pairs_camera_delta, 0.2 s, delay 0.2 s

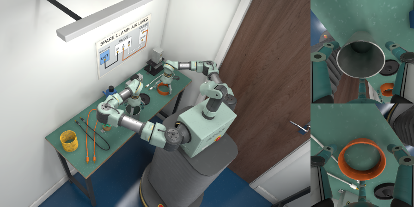R 73 -123 1859, -13 61 78, -44 67 -60, 130, tips 0 -73 147, 63 37 146, -63 37 146. L -151 45 1584, -14 61 78, -79 -54 29, 122, tips 0 69 146, 60 -34 147, -60 -34 147. Base. Camera 2188, 14 -61 -78

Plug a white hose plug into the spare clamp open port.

R: position x=+0 y=+1 z=+1 rotation rx=+0.1 ry=+0.1 rz=+0.0 grip=-13 thumb thumb_x=+0 thumb_y=+9 thumb_z=+0 index index_x=-8 index_y=-5 index_z=+0 middle middle_x=+8 middle_y=-5 middle_z=+0 | L: position x=+0 y=+2 z=+1 rotation rx=+0.0 ry=+0.0 rz=+0.0 grip=-12 thumb thumb_x=+0 thumb_y=-9 thumb_z=+0 index index_x=-7 index_y=+4 index_z=+0 middle middle_x=+7 middle_y=+4 middle_z=+0
